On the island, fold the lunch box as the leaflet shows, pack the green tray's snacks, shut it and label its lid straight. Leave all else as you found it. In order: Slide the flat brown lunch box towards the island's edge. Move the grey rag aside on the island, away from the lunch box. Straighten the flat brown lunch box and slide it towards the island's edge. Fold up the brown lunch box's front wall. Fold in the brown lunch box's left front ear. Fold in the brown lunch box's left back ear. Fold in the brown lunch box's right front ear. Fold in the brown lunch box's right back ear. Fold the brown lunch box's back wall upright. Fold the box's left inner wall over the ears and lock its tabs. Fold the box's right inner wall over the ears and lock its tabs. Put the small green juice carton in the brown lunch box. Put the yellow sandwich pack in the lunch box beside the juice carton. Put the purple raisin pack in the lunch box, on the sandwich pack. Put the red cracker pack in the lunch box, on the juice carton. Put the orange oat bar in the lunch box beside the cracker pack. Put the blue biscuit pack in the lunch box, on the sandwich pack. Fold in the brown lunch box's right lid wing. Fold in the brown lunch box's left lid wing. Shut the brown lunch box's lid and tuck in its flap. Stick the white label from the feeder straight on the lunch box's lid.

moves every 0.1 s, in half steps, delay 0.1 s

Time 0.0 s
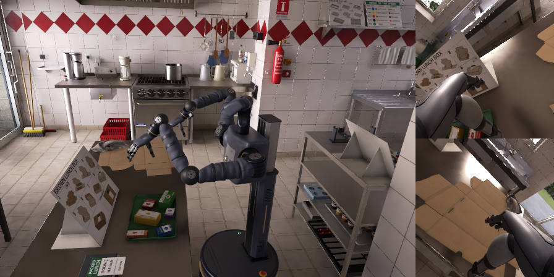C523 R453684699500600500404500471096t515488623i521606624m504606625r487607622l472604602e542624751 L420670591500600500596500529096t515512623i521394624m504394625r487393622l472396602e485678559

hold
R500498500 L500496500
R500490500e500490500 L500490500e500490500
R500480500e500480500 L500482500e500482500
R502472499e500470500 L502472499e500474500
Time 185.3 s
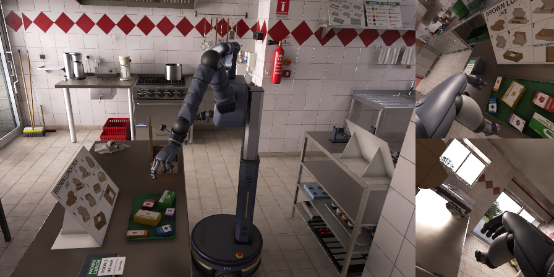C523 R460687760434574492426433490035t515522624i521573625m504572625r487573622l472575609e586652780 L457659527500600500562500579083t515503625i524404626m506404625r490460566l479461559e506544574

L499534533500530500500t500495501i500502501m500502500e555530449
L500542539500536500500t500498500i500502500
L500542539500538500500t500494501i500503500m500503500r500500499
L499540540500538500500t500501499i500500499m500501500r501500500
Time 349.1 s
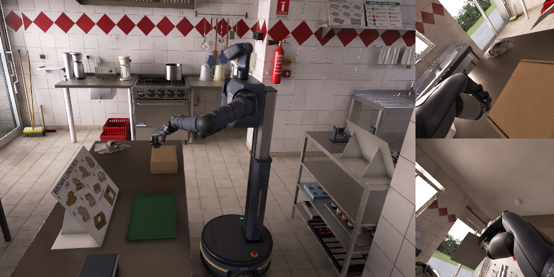C523 R445664704404523518478403507000t515545622i519554624m503555624r488552620l473554609e535681767 L433676641484598507590517461000t515457623i522448626m504449625r487449622l472447610e503612560

R508516404502470503500 L484500501
R508520404501470502500 L483500504
R507524405503472500500 L483500504
R508528407503472500500 L483500504
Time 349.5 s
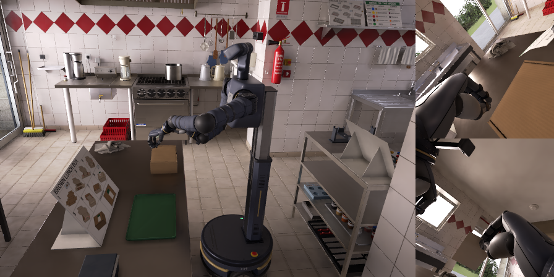C523 R447669680402521495479402500000t514544622i516554624m504554624r488552620l473554609e530683758 L429676641484598507591517461000t515457623i522448626m504449625r487449622l472447610e500612562

R507534409500472500500 L484500501
R506534415501474502500 L485498503500498500500
R504522446503482500500t504517492i503483492m501495498 L491498501
hold
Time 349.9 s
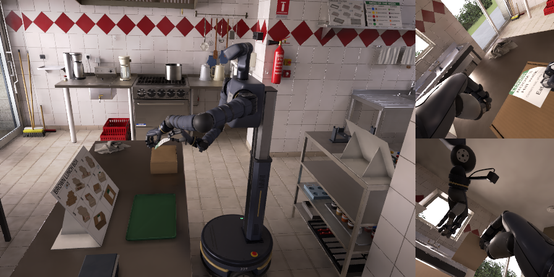C523 R448675662405520478480402495000t514544622i518554624m504555624r488552620l473554609e525684751 L426676642484599507591517462000t515457623i522448626m504449625r487449622l472447610e499612564

R501500502499498498500 L500500500
Ri498486493m500494497
R498502501497500500500
R493518500490502500500 L500508500
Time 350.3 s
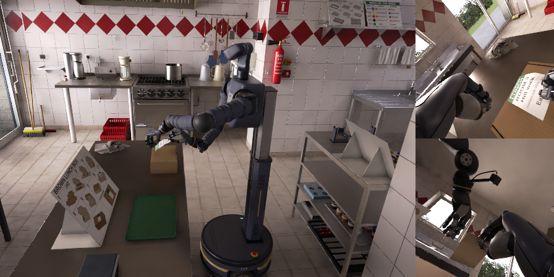C523 R448675662405521477480402496000t515545622i519554624m504555625r488552620l473554609e525684751 L426676642484598507591517462000t515457623i522448626m504449625r487449622l472447610e499612564

R489530498483506500500i501484492 L500514500
R492524499487504499500 L502518499e496504505
L502516499
hold
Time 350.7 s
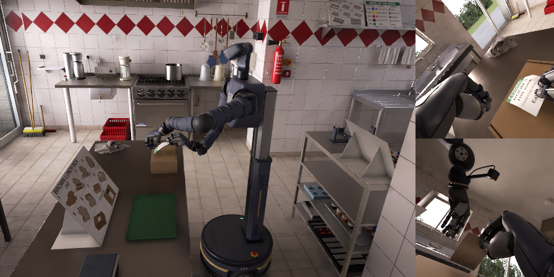C523 R446680662404519478479402505000t515544622i521554624m504555625r488552620l473554609e524684747 L426679642484598507591517462000t515457623i522448626m504449625r487449622l472447610e498613564

Ri499485493 L501502502
hold
Ri498486494
Rt500517492i496488494
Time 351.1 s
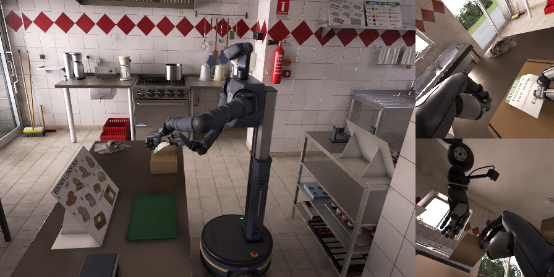C523 R446680662404519478479402504000t517544622i525553624m504556625r488552620l473554609e525684747 L426680642484598507591517462000t515457623i522448626m504449625r487449622l472447610e498613564

hold
R501504502497502500500
R503510500494504499500i497486494m501493497
R503514500494506499500 L501502509499492496500
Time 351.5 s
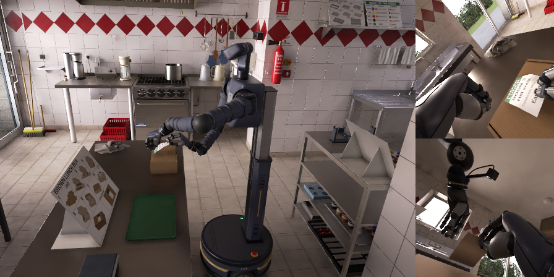C523 R447681662404519479479402507000t516545622i521554624m504555625r488552620l473554609e525685746 L426680642484598507591517462000t515457623i522448626m504449625r487449622l472447610e498613564

R503516500493508500500 L504508524498480487500
R504518502493506497500t502517493i500484492 L505510538496472481500
R507518503498504494500 L504510541496470476500
R510518503500502490500 L504510541496470476500
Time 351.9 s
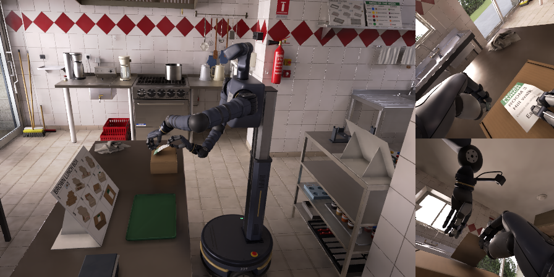C523 R448684663404521482477403511000t516544623i523553624m504555625r488552620l473554609e527685744 L427682648496600503598504479000t515457623i522448626m504449625r487449622l472447610e491614572

R511518502501500487500t501518492i496487494m500492496l500499500 L506510540497470478500
R513518501502500486500 L508510539497470478500
R510520500503500483500 L506512537497468478500e465500561
R508520501502500479500t503518492i500484492 L504520534496472481500
